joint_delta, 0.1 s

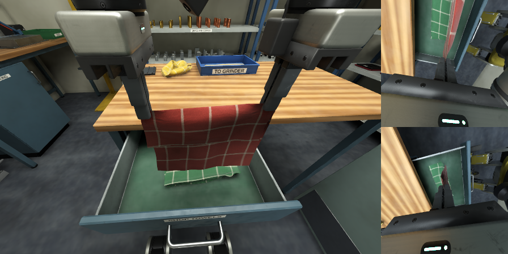R joints 134 45 -96 116 -51 99 -19, 311 -154 994, 0 1 -100, -100 -2 0, 2. L joints 137 28 -97 111 134 -91 -9, 300 65 993, 0 1 -100, -100 -2 0, 2. Torso joints 237. Base. Head -3 43. Camera 123 -4 1115, 73 -4 -68, -5 -100 0

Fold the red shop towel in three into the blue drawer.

R493516490529489484505498 L490496497523490523518498 B500500500 E501500
